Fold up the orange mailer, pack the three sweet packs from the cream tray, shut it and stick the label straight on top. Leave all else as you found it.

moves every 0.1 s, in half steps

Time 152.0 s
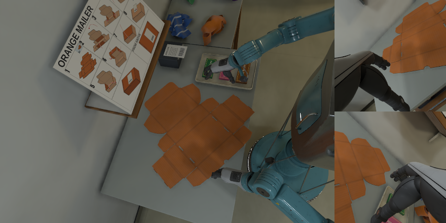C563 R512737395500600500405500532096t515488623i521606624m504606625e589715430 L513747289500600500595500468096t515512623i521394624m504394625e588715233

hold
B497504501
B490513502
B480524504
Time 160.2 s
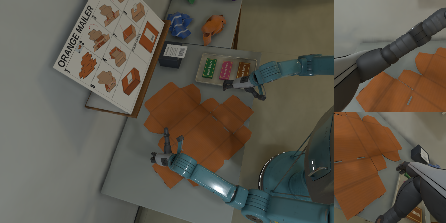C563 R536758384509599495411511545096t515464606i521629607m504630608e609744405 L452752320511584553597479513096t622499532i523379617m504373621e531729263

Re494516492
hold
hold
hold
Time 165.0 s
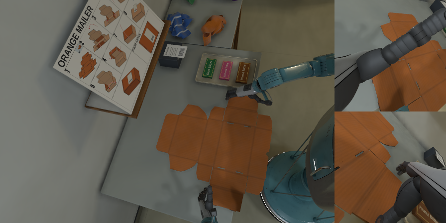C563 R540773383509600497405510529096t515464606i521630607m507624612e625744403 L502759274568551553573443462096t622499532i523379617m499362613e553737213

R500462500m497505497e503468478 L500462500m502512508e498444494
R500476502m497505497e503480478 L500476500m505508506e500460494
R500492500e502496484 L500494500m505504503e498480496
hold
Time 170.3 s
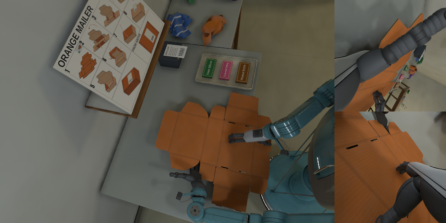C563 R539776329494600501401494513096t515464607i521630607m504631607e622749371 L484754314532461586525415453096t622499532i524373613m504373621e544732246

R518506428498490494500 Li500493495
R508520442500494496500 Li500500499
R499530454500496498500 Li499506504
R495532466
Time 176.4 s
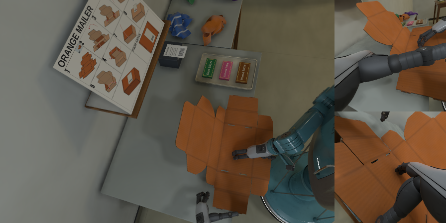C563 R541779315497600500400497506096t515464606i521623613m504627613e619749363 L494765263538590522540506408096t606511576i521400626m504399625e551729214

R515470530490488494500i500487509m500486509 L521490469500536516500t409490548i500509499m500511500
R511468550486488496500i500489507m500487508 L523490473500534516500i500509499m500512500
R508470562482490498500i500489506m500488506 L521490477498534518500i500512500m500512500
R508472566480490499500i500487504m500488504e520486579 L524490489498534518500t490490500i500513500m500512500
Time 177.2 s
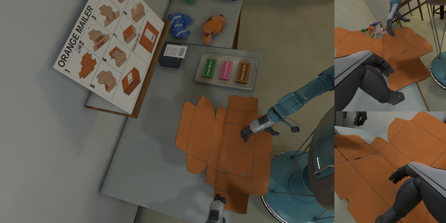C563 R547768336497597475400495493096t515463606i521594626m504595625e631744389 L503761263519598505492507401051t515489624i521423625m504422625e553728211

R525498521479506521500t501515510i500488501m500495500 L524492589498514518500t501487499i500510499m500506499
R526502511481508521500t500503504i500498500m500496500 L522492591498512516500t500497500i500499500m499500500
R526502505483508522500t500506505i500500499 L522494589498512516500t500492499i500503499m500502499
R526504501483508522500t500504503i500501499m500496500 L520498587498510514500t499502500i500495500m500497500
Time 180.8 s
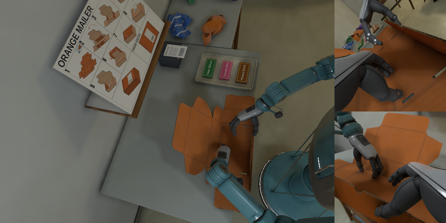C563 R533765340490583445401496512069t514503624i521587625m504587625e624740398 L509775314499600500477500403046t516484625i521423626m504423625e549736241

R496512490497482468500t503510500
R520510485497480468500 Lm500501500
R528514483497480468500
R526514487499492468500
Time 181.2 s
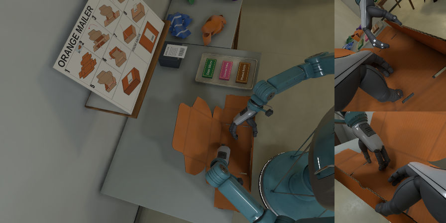C563 R536768338519580444402521498062t517510624i521587625m504587625e614737400 L509775314499600500477500403046t516484624i521422625m504423625e549736241

R520510493503508470500t500504500 Li501500500
R514506496507522474500t499501500 Lt496495499
R508504498511530480500
R506502498510534482500t499499500 Lt496495500
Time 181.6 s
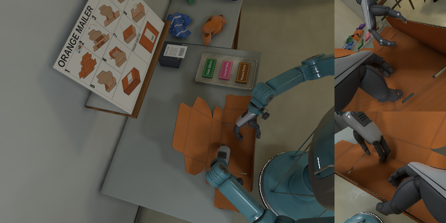C563 R539769337526578444408539511060t516512624i521587625m504587625e611738398 L509775314499600500477500403045t515483624i521423625m504423625e549736241

R504502500510536484500t499498500
R502500500508526488500t499498500
R498500502504512494500t499498500 Lt498497500
Rt500498500 Li501501501
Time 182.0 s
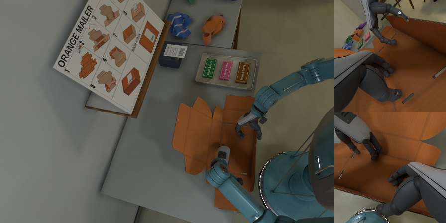C563 R540769337522580444416545530063t515509624i521587625m504587625e610740394 L509775314499600500477500403044t514482624i521422625m504423625e549736241

hold
Lt498498500m500499500
R496506502 Lt498504500i501494500m500494500
R494512504500496500500t501500500 Lt499507500i501491500m500492500
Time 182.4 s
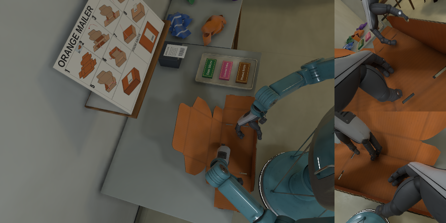C563 R540770337522580444416545530066t515506624i521587625m504587625e610740394 L509775314499600501477501403045t514483624i521423626m504422625e549736241

R492518506500494498500 Lt499509500i501489500
R492520508502494498500 Lt499510500i501489500
R494520508t499503501 L502504486t499511500i500489500e508506494
R498516506500498498500m499506501 L503480470498498500500t500512500i500491499
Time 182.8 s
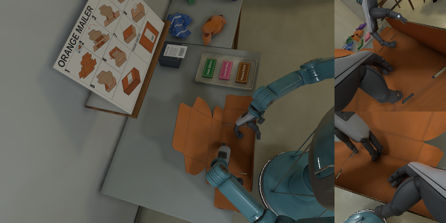C563 R538771338524580445414544527064t516504624i521587625m505580624e609740395 L510775313500600500477500403059t513489624i522413626m504415625e550736241

Rt499504501m498509502 L499458456502490496500t501506500
Rt499505500m498512502 L498448444506480488500t502499500i499503500
Rt498505500m498513502 L494462436513472480500t501497500i499506500
Rm497515502 L490482434517466474500t501497500
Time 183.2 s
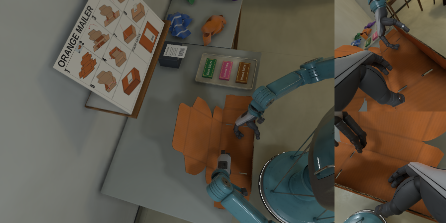C563 R538771338524580445414544526062t516507625i521587625m505579624e609739395 L510766302507600505490506401064t515493624i521413625m504415625e552737231

Rm497516502 L488494434519462471500i500503500
Rm497517502 L488498434519460469500
Rm497519502 L488500434519460469500
Rm497520501 L488500434519462471500
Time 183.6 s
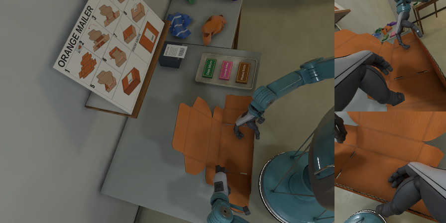C563 R538771338524580445414544526061t515507625i521587625m504580624e610739395 L508765289524594524522519404061t515491624i521416625m504415625e560738221

Rm497521501 L488502440519462471500
Rm497522501 L483504448519462471500
R500516506m497523501 L479504457517460470500
Rt500501500m497524501 L477506465517460470500
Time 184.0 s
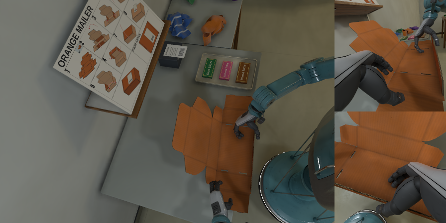C563 R538771338524580445414544526061t515508625i521587625m504581625e610739395 L506765278533583545552524418061t515491624i521416625m504415625e568739216

Rm497526500 L473508473519462471500e520512509
Rm497527500 L471508479519462471500e516512514
Rm497528500 L468510485519462469500
Rm497528500 L466510489519460471500
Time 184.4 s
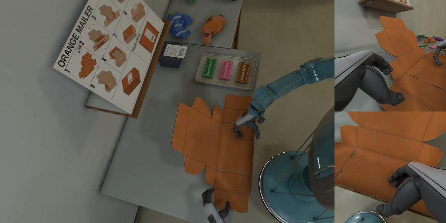C563 R538771338524580445414543526063t515508625i521587625m504583624e609739395 L500765273534567566578519440061t515491624i521416625m504415625e571742218

L464512493519460471500
Rt501500499m496529499 L462512495519462471500
L454514503519462471500
Rm496530499 L442514514517462472500
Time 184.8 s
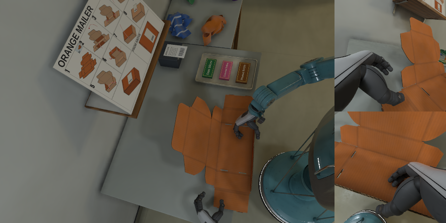C563 R538771338523580445414543526063t515507624i521587625m504584624e610739395 L492767273525549583594507467061t515491624i521416625m504415625e573744223

Rm496530499 L429514532513472480500
Rt500501501m497531499 L421516550
L436514562500496498500
L464508567
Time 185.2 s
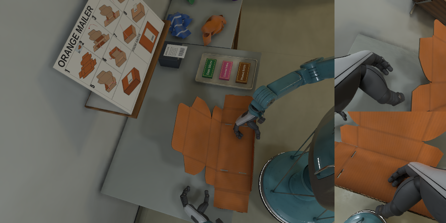C563 R538771338523580445414543526065t515506624i521587625m504585624e610739395 L477769282519542589598500480061t515491624i521416625m504415625e562742232

Rm496531498 L490504568
Rt501501500 L504502564
Rt501501500 L521502549e520510505
L537502527e536514485
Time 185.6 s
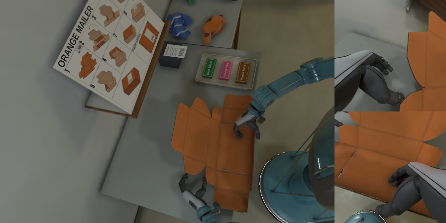C563 R538771338523580445414543526065t515506624i521587625m504585624e610739395 L478770295518543589598500480060t515491624i521416625m504415625e563743237

L550502507e551516479
L556502502
L556502504
L556502508
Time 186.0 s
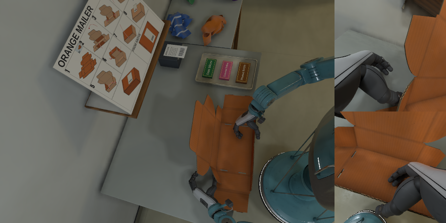C563 R538771338523580445414543526065t515506624i521587625m504585624e610739395 L489770296518543589598500480059t515489624i521416625m504415625e574746233

Rt501502500 L547502521e544508491
L537502535e526504491
L525502543t500503501e514502496
L517502546t501503501e504502504
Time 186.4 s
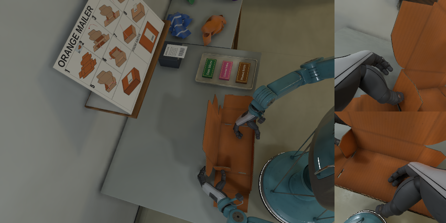C563 R538771338523580445414543526064t515507624i521587625m504585624e610739395 L498770302518543589598500480060t515490624i521416625m504415625e580748232

L509502536e500500504
L502502518t501501500
hold
Rt500501501
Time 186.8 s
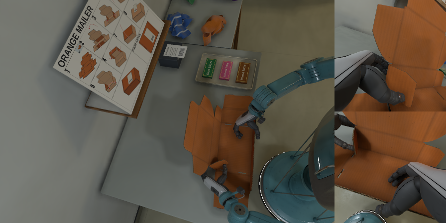C563 R538771338523580445414543526065t515506625i521587625m504586624e610739395 L499770307518543589598500480061t515492625i521416625m504415625e580748232

hold
Rt500501500
L496502502t500499500
hold
L496502504
Rt501501500m496530499
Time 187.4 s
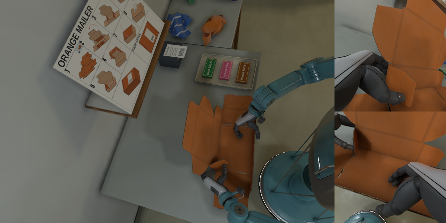C563 R538771338523580445414543526064t515507624i521587625m504586624e610739395 L499770307518543589598500480061t515492625i521416625m504415625e580748232

Lt500499499
Lt500498499
Lt499497500i500504500m500503500
L500502510t499492500i500510500m500509500
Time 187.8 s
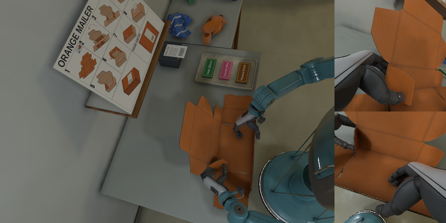C563 R538771338523580445414543526064t515507624i521587625m504586624e610739395 L499770307518543589598500480059t516490624i521417625m504416625e580748232

L502502518t499488500i500513500m500512500
L501502522t500488500i500512500m500512500
L501502520t500503500i500501500m500512500e494500498
L503502520t501495499i500504499m500501499e492498492
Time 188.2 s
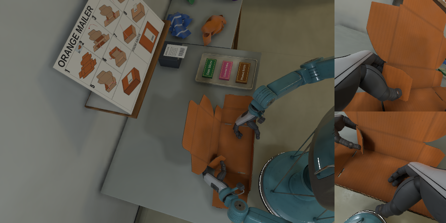C563 R538770338523580445414543526065t515507624i521587625m504586624e610739395 L499770311518543589598500480037t515481624i521428625m504431625e580748234

L504500518t502480496i500512497m500502498e494498494
L502500514t502476495i500514497m500501498e496500500
L500502508t502478494i499517496m500507498
Rt499500500 L500502504t501486496i499516496m500508499
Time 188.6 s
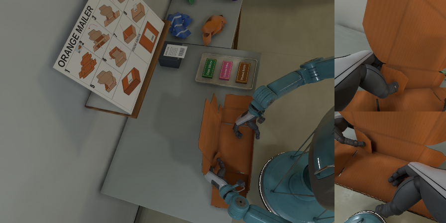C563 R538770338523580445414543527065t516507624i521587625m504586625e609739395 L500770313518543589598500480011t516462620i521438623m504434623e579748233

Li499515496m500508499
Lt500491498i500513496m500507499
L500504502t501488496i500514495m500506499
Lt501486495m500506499
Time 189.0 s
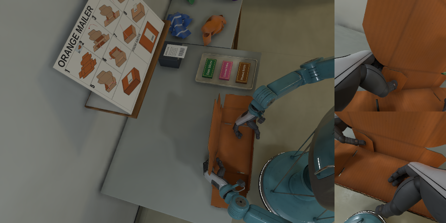C563 R538770338523580445414543527065t515506624i521587625m504586625e609739395 L500769313518543589598500480003t516461621i521443623m504442622e579748233

Rm497529499 Lt500492498i500510498m500503500
Rt500501501 Lt499497500i500506499m500501500
Lt499501501i500503500m500500501
L502506504t499504501i499501499m500499500
Rt500503500 Lt499505501i499500500m500499500
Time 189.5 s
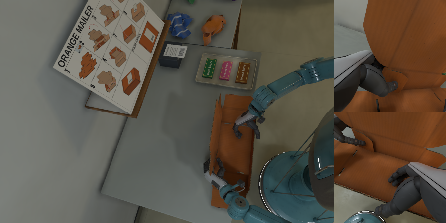C563 R538770338523580445414543527066t515505625i521587625m504586625e610739395 L500769313518543589598500480006t515463622i521443624m504442624e579748233

Lt499505501i500499500m500499500
Lt500502501m500500501
Lm500499501
Lm500501500
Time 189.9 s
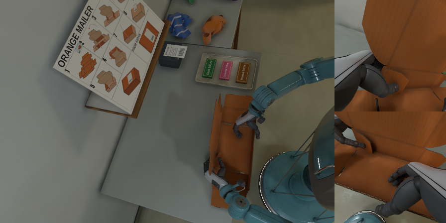C563 R538770338523580445414543527065t515507625i521587625m504586625e610739395 L500770313518543589598500480012t514468624i521441625m504441624e579748233

Rt500502499 L500502498t500499499m500500499
Lt500500499i499500500m500499499
Rm497528499 L500502496t500502500i499499500m500498500
L494502484t500502500i500499500m500498500
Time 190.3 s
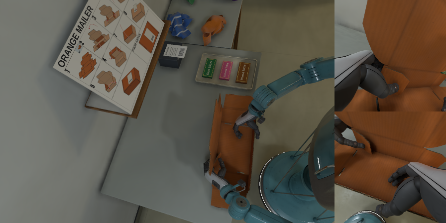C563 R538770338523580445414543527064t515508624i521587625m504586625e610739395 L501770313518543589598500480015t514469623i521439625m504439624e580748232

L487502466t500504500i500497500m500497500
Rm496528499 L481502447t500511500i500489500m500489500
Rt500500501 L482502439t501519500i500481499m500484500
L482500431t501519501i500477499m500482501
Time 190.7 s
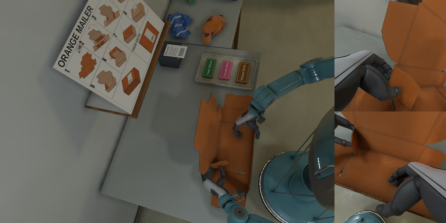C563 R538770338523580445414543527064t515507624i521587625m504586625e610739395 L498770303518543589598500480037t515480624i521427625m504428624e579746227

L486500422t500511501i500487500m500488501
Rt500501500 L506500412i500496501m500493501
L530496411i500502501
L556496424
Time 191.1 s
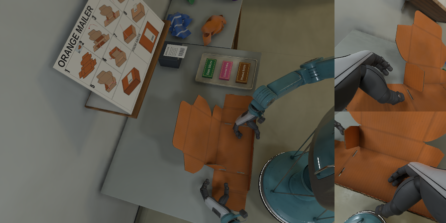C563 R538770338523580445414543527065t515506624i521587625m504586625e610739395 L500769285518543589598500480060t515491625i521415626m504416625e583743216

L578498444
L589502462
L595502471
L597504475
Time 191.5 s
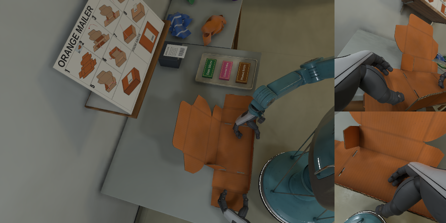C563 R538770338523580445414543527065t515506624i521587625m504586625e609739395 L519769275518543589598500481060t515491625i521416626m504416626e602739208

L597504477
L597504477
L597504479
L578502502
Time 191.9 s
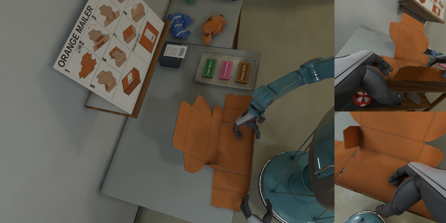C563 R538770338523580445414543527065t515506624i521587625m504586625e609739395 L540769270518543589598500481060t515491625i521416626m504416626e622732207

Rt500502500 L553502531
L531502553
Rm496527499 L514500558
L493500552
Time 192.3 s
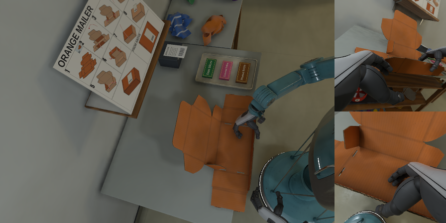C563 R538770338523580445414543527065t515507624i521587625m504586625e610739395 L548769279518543589598500480060t515491625i521416626m504416626e629731211

L467502537
L449502527e458532515
L443500520
L445500525
